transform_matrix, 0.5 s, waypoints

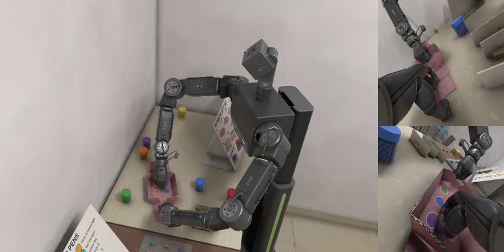R 441 -80 -4, 0 1 -100, 16 99 1, 0, tips 15 34 87, 16 45 88, 6 37 57, -8 35 50, -18 34 45. L 451 114 2, -1 -16 -99, 8 98 -16, 29, tips 13 -11 91, 13 -67 91, 6 -37 62, -8 -34 55, -18 -33 50. Base. Camera 697 1204 1335, -22 -78 -59, -97 23 6
right matrix: -0.987 0.161 0.001 0.441 0.161 0.987 0.008 -0.080 0.000 0.008 -1.000 -0.004; gripper: 0.000; thumb: 0.015 0.034 0.087; index: 0.016 0.045 0.088; middle: 0.006 0.037 0.057; ring: -0.008 0.035 0.050; little: -0.018 0.034 0.045
left matrix: -0.997 0.076 -0.010 0.451 0.077 0.984 -0.159 0.114 -0.002 -0.159 -0.987 0.002; gripper: 0.029; thumb: 0.013 -0.011 0.091; index: 0.013 -0.067 0.091; middle: 0.006 -0.037 0.062; ring: -0.008 -0.034 0.055; little: -0.018 -0.033 0.050
base: 0.000 0.000 0.000

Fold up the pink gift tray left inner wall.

right matrix: -0.987 0.160 0.000 0.440 0.160 0.987 0.004 -0.082 0.001 0.004 -1.000 -0.012; thumb: 0.015 0.032 0.089; index: 0.015 0.047 0.091; ring: -0.009 0.035 0.050
left matrix: -0.997 0.075 -0.010 0.451 0.076 0.985 -0.157 0.104 -0.002 -0.157 -0.988 -0.002; gripper: 0.028; thumb: 0.013 -0.011 0.090; middle: 0.005 -0.037 0.062; ring: -0.008 -0.034 0.056
base: 0.001 0.000 0.000
